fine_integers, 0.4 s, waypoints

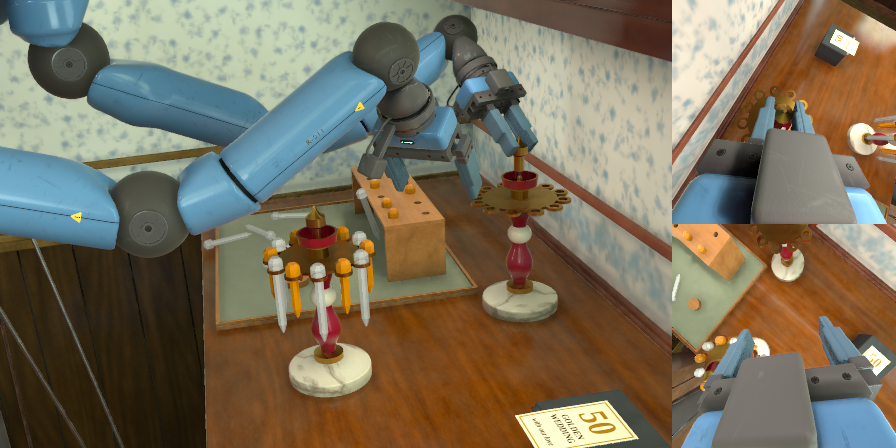R 616 254 300, 8 54 -84, 99 -14 0, 94. L 680 501 284, 57 -48 -67, -64 -77 1, 27. Base. Camera 897 -709 637, -38 85 -36, 92 38 -8
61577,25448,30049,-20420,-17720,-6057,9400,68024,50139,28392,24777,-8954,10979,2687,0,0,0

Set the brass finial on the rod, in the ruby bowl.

61538,25442,30085,-20418,-17721,-6061,9400,68030,50205,27898,24783,-8937,10983,1146,10,-2,-1
